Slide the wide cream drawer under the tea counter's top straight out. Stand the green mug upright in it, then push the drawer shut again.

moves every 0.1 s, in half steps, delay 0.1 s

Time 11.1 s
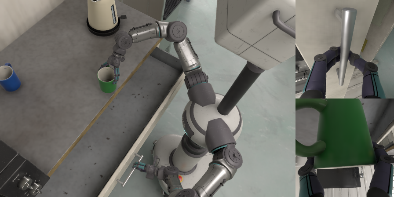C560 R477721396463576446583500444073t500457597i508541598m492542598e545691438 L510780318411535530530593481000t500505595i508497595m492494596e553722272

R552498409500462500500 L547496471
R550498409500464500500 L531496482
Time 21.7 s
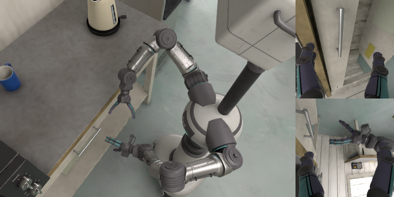C560 R492745366489576435599500484083t500446594i508553595m492554595e534695430 L481774341411535530530593481083t500550596i508451597m492451597e539719295

done
